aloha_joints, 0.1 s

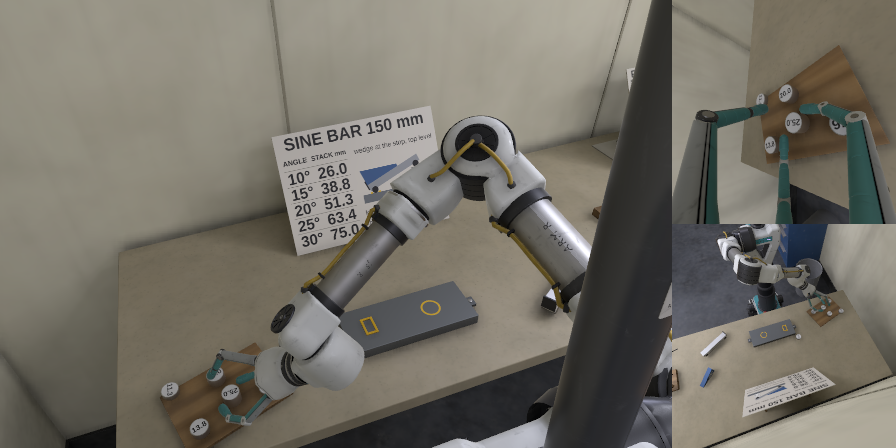R joints 116 -3 -114 112 -139 47 97, 468 286 49, 49 59 -64, -41 -49 -77, 55, tips 0 -34 199, 29 17 200, -30 17 200. Torso joints 294. Camera -129 224 853, 75 -22 -62, -32 -95 -6
[2.032, -0.056, -1.991, 1.961, -2.432, 0.821, 1.696, 0.32, 0.000, -0.034, 0.199, 0.029, 0.017, 0.200, -0.030, 0.017, 0.200, 0.294]

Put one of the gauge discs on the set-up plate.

[2.007, -0.059, -1.998, 1.958, -2.458, 0.831, 1.702, 0.32, 0.000, -0.034, 0.200, 0.029, 0.017, 0.200, -0.030, 0.017, 0.200, 0.294]
